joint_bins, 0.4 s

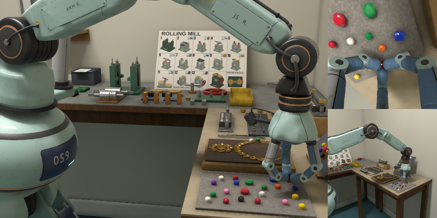R joints 1 53 61 0 57 -46, 627 -17 25, 0 0 -100, 71 71 0, 6, tips 0 -11 133, 9 5 133, -9 6 133. Torso joints 253. Camera 682 -789 367, -38 89 -25, 92 39 -1

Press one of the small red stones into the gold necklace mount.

105 100 177 123 107 154 0 128 130 126 125 126 125 130 127 126 128
